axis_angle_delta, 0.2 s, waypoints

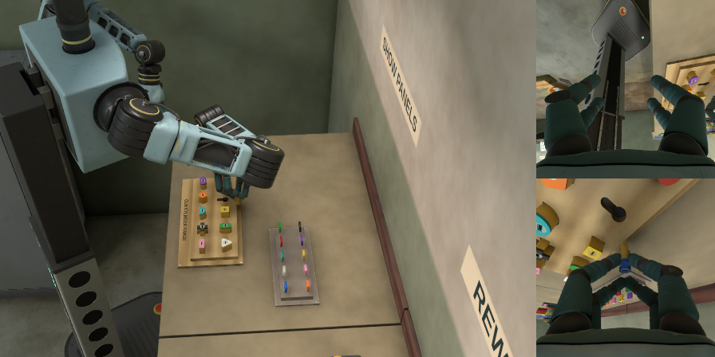R 350 -126 73, 10 -41 -91, 97 25 0, 3, tips 19 -11 129, 19 9 129, -19 5 128, -19 -6 128. L 230 189 134, -30 -31 -90, 72 -70 0, 64, tips 18 40 131, 19 -40 131, -19 -40 131, -19 40 131. Base. Camera -209 -1192 1255, 38 62 -68, 85 -53 -1

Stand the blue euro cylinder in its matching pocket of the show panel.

right position: -0.7 1.5 0.1; rotation: 0.01 0.02 1.00 17.0; gripper: 0.0; thumb: 0.0 1.5 -0.7; index: 0.0 -2.3 -1.3; middle: 0.0 -1.9 -1.2; ring: 0.0 1.9 -1.1
left position: 0.0 0.0 0.0; gripper: 6.5; thumb: 0.0 0.0 0.0; index: 0.0 0.0 0.0; middle: 0.0 0.0 0.0; ring: 0.0 0.0 0.0
base: 0.0 0.0 0.0
